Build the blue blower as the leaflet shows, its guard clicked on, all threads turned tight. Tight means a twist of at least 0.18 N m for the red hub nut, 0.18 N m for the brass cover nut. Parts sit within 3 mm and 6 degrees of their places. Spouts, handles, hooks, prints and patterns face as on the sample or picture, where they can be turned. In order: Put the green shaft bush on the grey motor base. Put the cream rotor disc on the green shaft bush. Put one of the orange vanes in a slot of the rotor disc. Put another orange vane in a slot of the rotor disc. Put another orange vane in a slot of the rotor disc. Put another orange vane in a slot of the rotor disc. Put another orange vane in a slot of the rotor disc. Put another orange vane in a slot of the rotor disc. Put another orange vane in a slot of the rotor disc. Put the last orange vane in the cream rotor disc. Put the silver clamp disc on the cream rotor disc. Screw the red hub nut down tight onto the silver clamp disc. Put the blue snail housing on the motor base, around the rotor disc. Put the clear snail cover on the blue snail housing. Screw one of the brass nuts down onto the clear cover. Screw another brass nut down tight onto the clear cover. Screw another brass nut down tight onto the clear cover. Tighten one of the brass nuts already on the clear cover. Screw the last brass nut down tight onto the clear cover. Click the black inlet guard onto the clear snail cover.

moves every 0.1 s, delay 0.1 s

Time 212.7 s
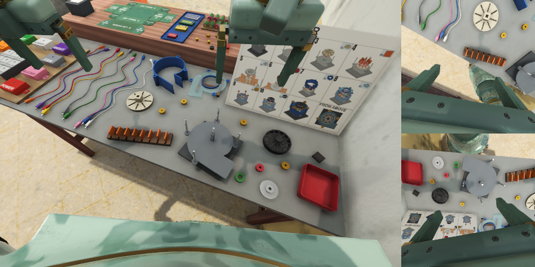C558 R525556312501600499400501506110e593501289 L420559331500600501600500494110e376529278 E504558

hold
B500502499
B501508498
B502516496
R498500500 L498500500 B503525494
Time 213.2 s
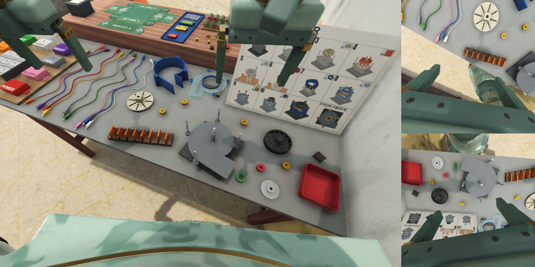C558 R525556312500600499400500506110e593501289 L420559331500600501600500494110e376529278 E504558

B504532492
B505538490
B506543488
B506549487
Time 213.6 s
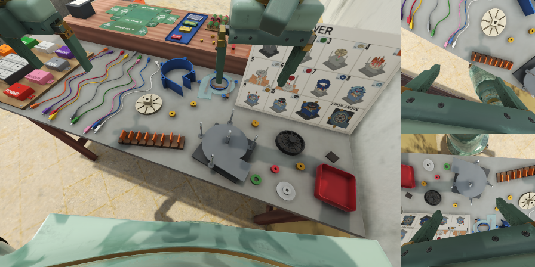C558 R525556312501600499400501506110e595501289 L420559331500600501600500494110e378529277 E504558

R499499500 B507554486
B507557485
B507559484
B508559485
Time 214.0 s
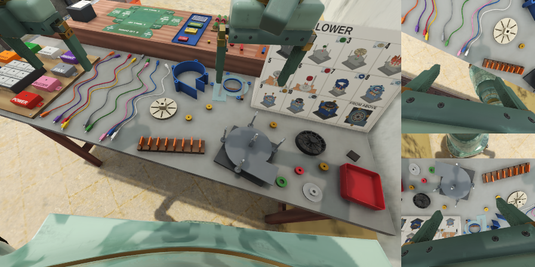C558 R525555312501600499400501506110e596501289 L420559331500600501600500494110e379529277 E504558

B508559485
B507557485
B507554485
B507551486
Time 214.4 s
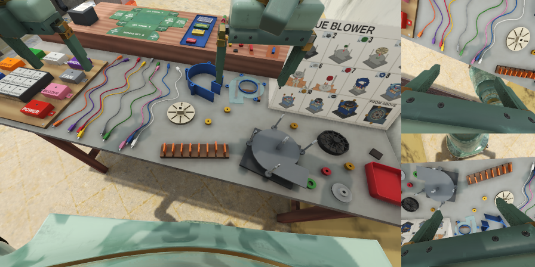C558 R525555312501600499400501506110e596501289 L420559331500600501600500494110e379529277 E504558

B506547488
B505541490
B504534491
B503527493
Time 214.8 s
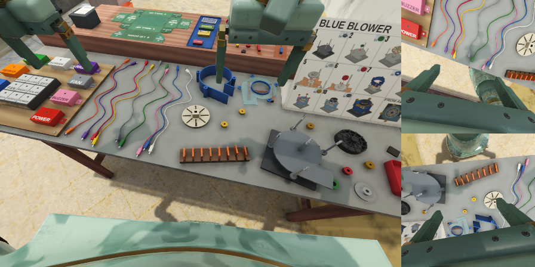C558 R525555312501600499400501506110e595501288 L420559331501600501600499494110e379529278 E504558

B502520495
B501511497
hold
L502499499
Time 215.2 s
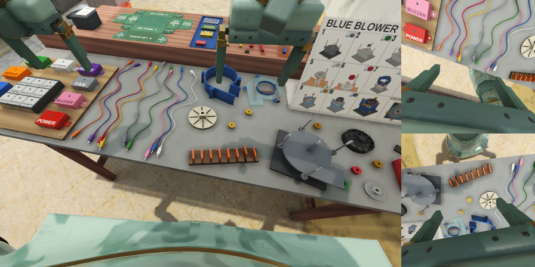C558 R525555312501600499400501506110e594501289 L420559331501600501600499494110e377529278 E504558

hold
hold
hold
hold
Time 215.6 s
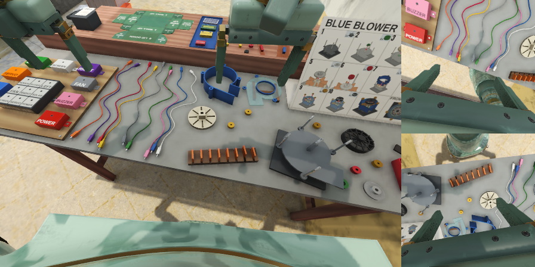C558 R525555312501600499400501506110e593501289 L420559331500600501600500494110e377529278 E504558

hold
E496499
E476493
E446483
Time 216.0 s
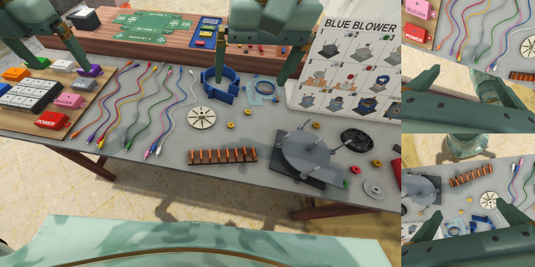C558 R524556313501600499400501505110e592501290 L419559330500600501600500495110e376529277 E503558

E414473
E395467
E394467
E414474
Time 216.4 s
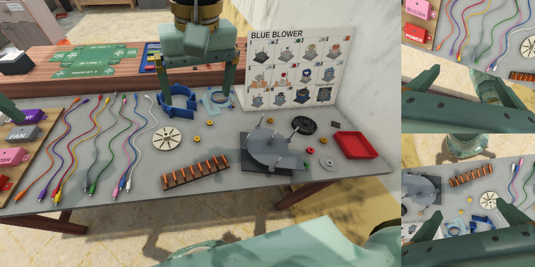C552 R494558314501600499405501470110e566503317 L390561293500600501595500531110e368531229 E483551

E447484
hold
hold
hold
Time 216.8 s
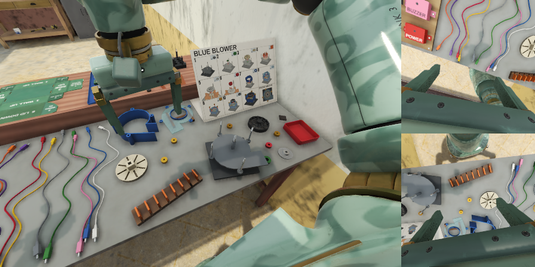C548 R475559309501600500414501448110e545505329 L379563265500600501585500552110e373532197 E469547

hold
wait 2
R506504503500510500460
R513509507500522500460
R521512511500534500460
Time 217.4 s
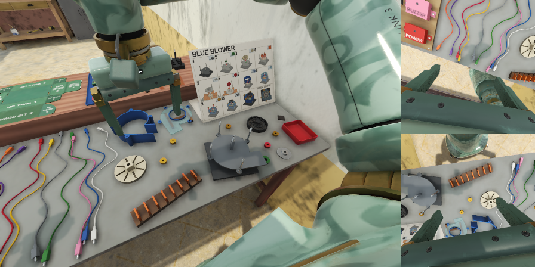C547 R475560310501600500412501453101e545505330 L378563264500600501585500553110e373532196 E469547

R526514514500544500475
R529513514500549500500
R529511514500550500500
R530510514500551499500
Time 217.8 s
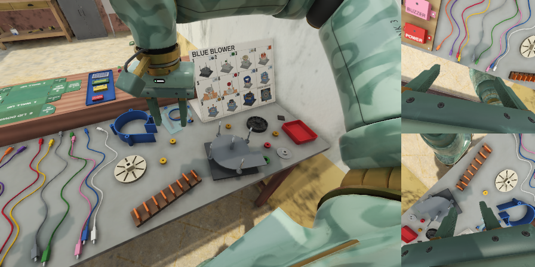C547 R486566315501600499401501513046e556510332 L378563264500600501585500553110e373532196 E469547

R530509513500550499500
R530508512501550500500
R530507511501550500500
R530506511500550499500
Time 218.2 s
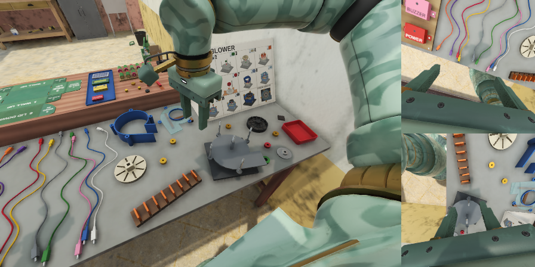C547 R499570322501600500438501578046e570516333 L378563264500600501585500553110e373532196 E469547

R531506510500550499500
R531507510500550500500
R531507509500550500500
R531506508500551499500
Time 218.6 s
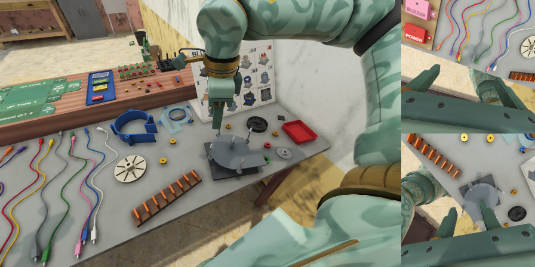C547 R512573327501600499509501600046e584522330 L378563264500600501585500553110e373532196 E469547

R531506508500550499500
R531508507500550500500
R531509507500550500500e527513483
R532510506500550499500e526512482
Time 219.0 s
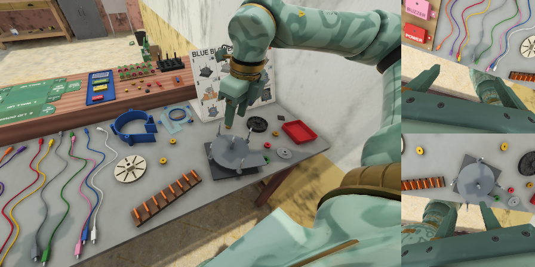C547 R526576330500600499576501565046e597529325 L378563264500600501585500553110e373532196 E469547

R532511505500550499500e525514481
R532513505500550499500
R532516505500550499500
R532520504501550500500
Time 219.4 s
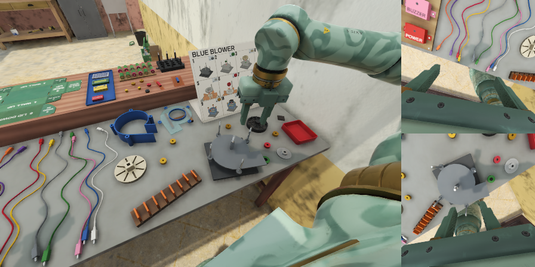C547 R539581333500600499600500494046e609536316 L378563264500600501585500553110e373533196 E469547

R532524503501550500500
R532531502500550499500
R531540501500548499500e517514472
R527550501500542500500e513514475
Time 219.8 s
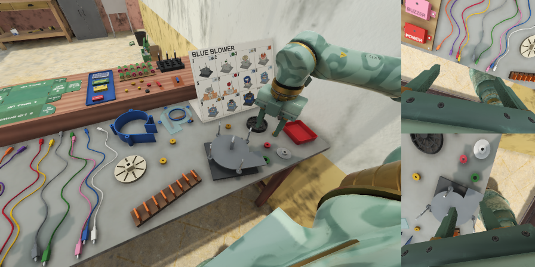C547 R553593335500600499568499427046e619542304 L378563264500600501585500553110e373533196 E469547

R521555501500533500500e508511483
R514552500500521500500
R507544500501511500500
R503531500
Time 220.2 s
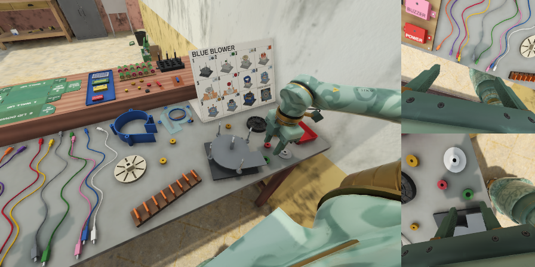C547 R563615335500600499524499403046e623547297 L378563264500600501585500553110e373532196 E469547

R501517499500501500500
R500507499
R500502500
hold
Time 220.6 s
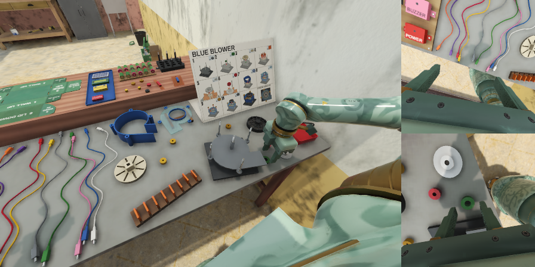C547 R564625335500600499520499402046e622547299 L378563264500600501585500553110e373532196 E469547

hold
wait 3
R500498500
hold
hold
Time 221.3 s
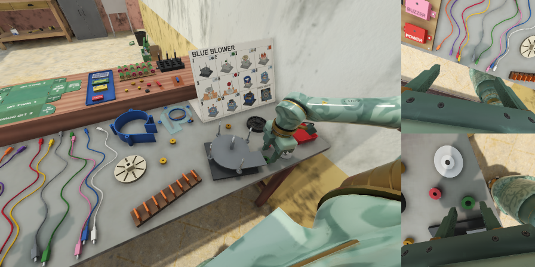C547 R564624335500600499520499402046e622547299 L378563264500600501585500553110e373532196 E469547

hold
R499508499
R499515499501500499500
R499517500
R500516500500500500500
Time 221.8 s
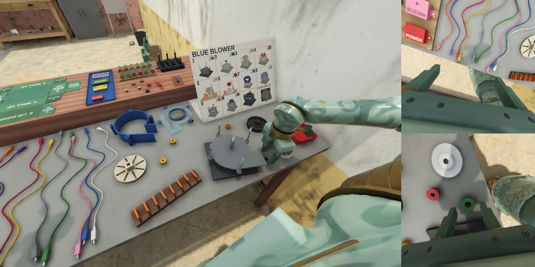C547 R563628335500600500520500402046e621546300 L378563264500600501585500553110e373532196 E469547

R500511500
R500507499
hold
hold
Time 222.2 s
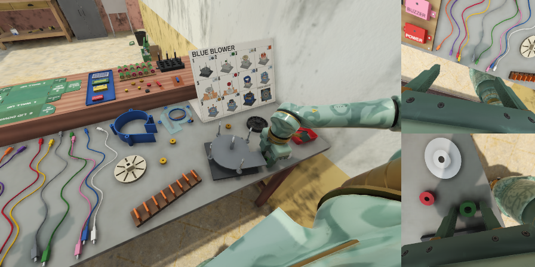C547 R563633335500600499520499402046e619546303 L378563264500600501585500553110e373532196 E469547

hold
R501500500500500500460
R501500500500500500460
R500499500500500500460
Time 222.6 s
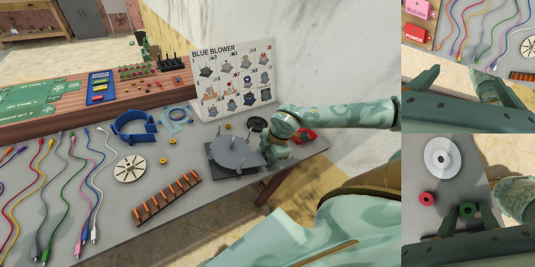C547 R563633335500600499520499402031e619546303 L378563264500600501585500553110e373532196 E469547

R500499500500500500490
R500500500500500500490
R500500499500500500490
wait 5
R500487500
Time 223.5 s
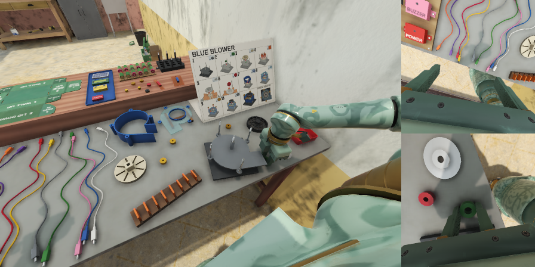C547 R563633335500600499520499402031e619546303 L378563264500600501585500553110e373532196 E469547

R499472500
R494457500
R488448501
R477445502
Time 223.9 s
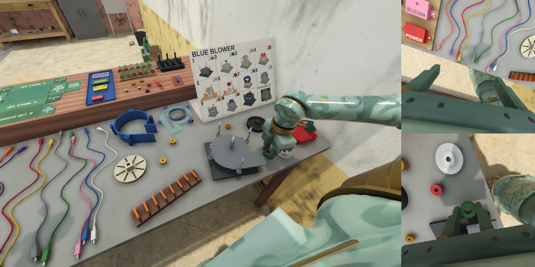C547 R561619335500600500520500402031e621546300 L378563264500600501585500553110e373532196 E469547

R465450503
R454460504
R448469504
R451481504
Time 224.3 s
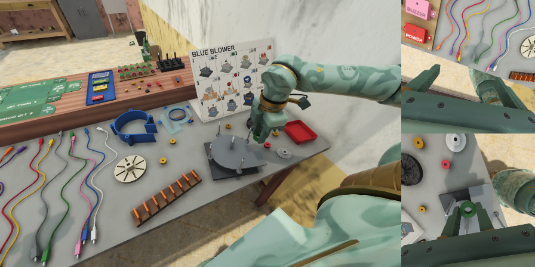C547 R545600337501600500520500402031e615542310 L378563264500600501585500553110e373532196 E469547

R458490503
R471495502
R484498501
R493500500
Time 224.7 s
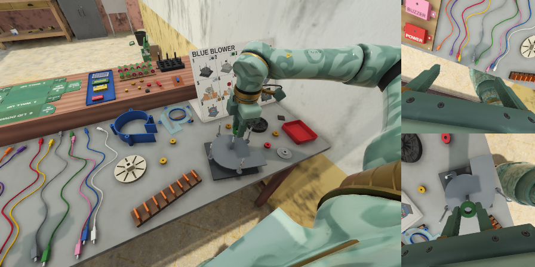C547 R530596338501600499520499402031e601537323 L378563264500600501585500553110e373532196 E469547

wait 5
R501499500
hold
R501500500
hold
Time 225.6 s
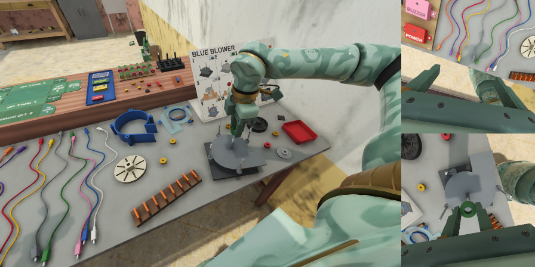C547 R529596338501600500520499402031e599537324 L378563264500600501585500553110e373532196 E469547

hold
R500503499
R500507499
R501509500501500499500
R501509500
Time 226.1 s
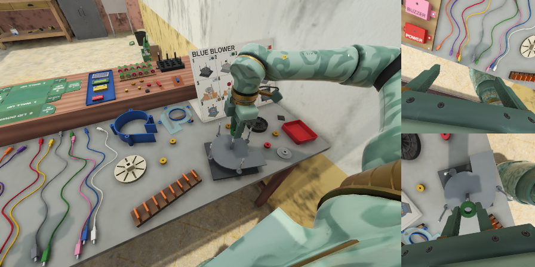C547 R529597338501600499520499402031e599537324 L378563264500600501585500553110e373532196 E469547

R500507500500500500500
R500504500
R500503499
R500503499
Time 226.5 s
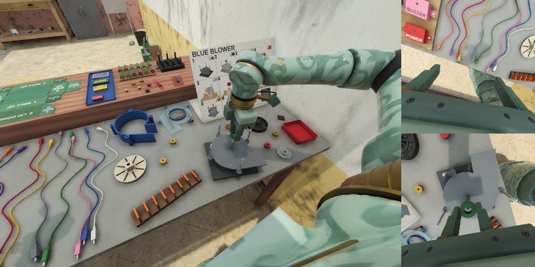C547 R529601338501600500520500402031e599538324 L378563264500600501585500553110e373532196 E469547

R500505499
R500507500
R500511500
R501514500
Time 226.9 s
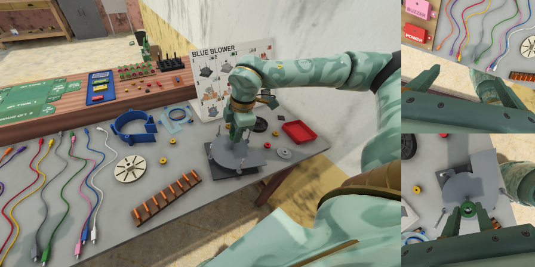C547 R529603338501600500520500402031e599539325 L378563264500600501585500553110e373532196 E469547

R501512500
R500509499
hold
hold
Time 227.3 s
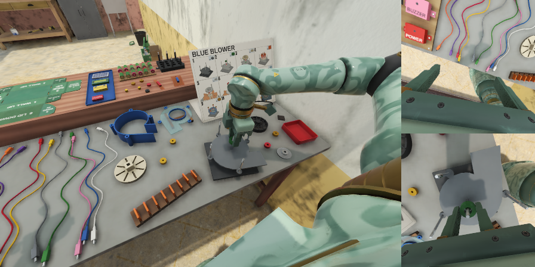C547 R529609338501600500520500402031e598541325 L378563264500600501585500553110e373532196 E469547

hold
R500502500
R500506500
R501511500e498501501
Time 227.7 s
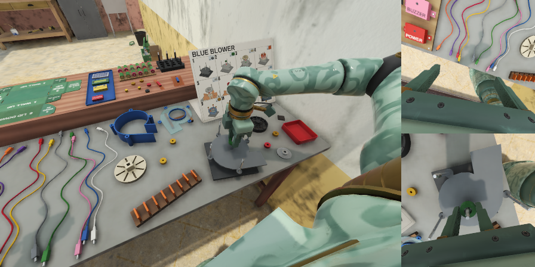C547 R529610338501600500520500402031e598541325 L378563264500600501585500553110e373532196 E469547

R501514500e499501501
R500515500
R500515499
R500511500
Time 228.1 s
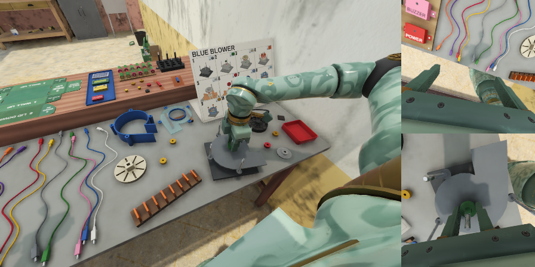C547 R529616338501600500520500402031e597542326 L378563264500600501585500553110e373532196 E469547

R501507500
R500503499
hold
hold
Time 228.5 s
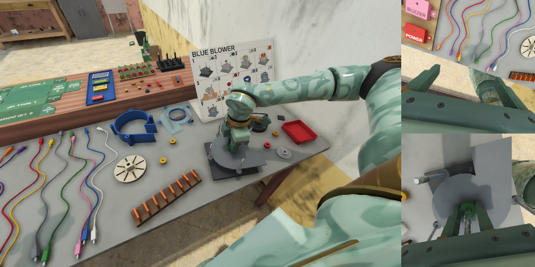C547 R529618338501600500520500402031e597543326 L378563264500600501585500553110e373532196 E469547

hold
R500501500500500500510
hold
hold
hold
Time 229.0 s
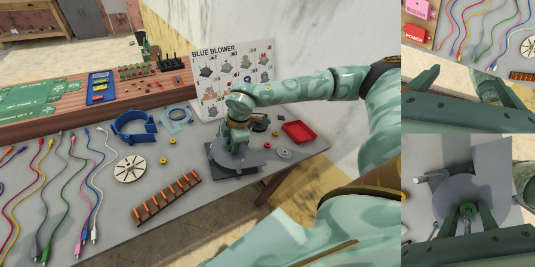C547 R529619338501600500520499402041e597543326 L378563264500600501585500553110e373532196 E469547

R501493499
R501481499
R495467499500499500500
R485456498500498500500
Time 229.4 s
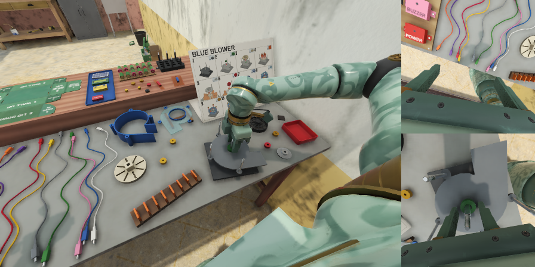C547 R529613338501600500520499402041e598542325 L378563264500600501585500553110e373532196 E469547

R470458496500496500500
R454470494500493500500e458484522
R443485492500492500500e445487525
R439497491500491500500e440493522
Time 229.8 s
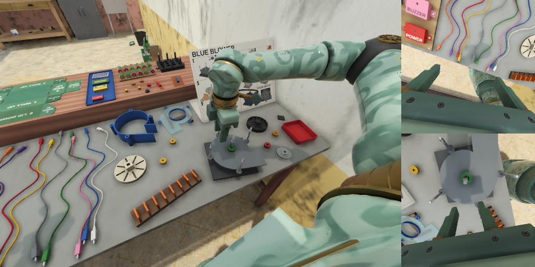C547 R513598336501600500528500404041e588536331 L378563264500600501585500553110e373532196 E469547

R438506491500491501500e438500517
R439512491500491501500
R440516491500491501500
R440518492500491501500
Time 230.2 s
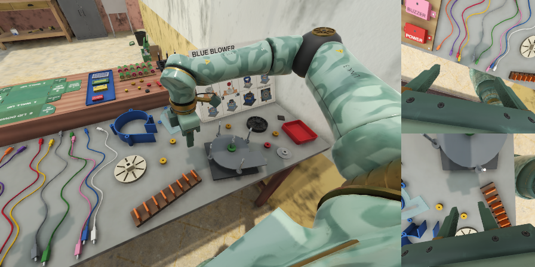C547 R487601332502600500540499408041e561535339 L378563264500600501585500553110e373532196 E469547

R440520492500491501500
R441522492500492501500
R442524491500492501500
R442525492500492501500
